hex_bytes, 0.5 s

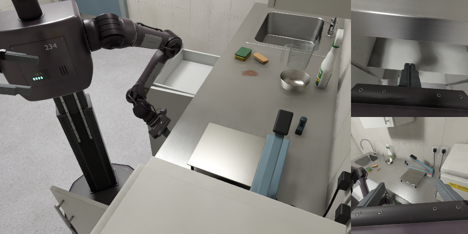R -369 381 564, 92 33 19, 18 5 -98, 110. L -48 987 878, 66 68 -31, -43 0 -91, 0. Camera 1788, -3 69 72, 100 4 0

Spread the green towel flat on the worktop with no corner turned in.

8047F37FB8008008005D1866A106DB6527B4850FFC
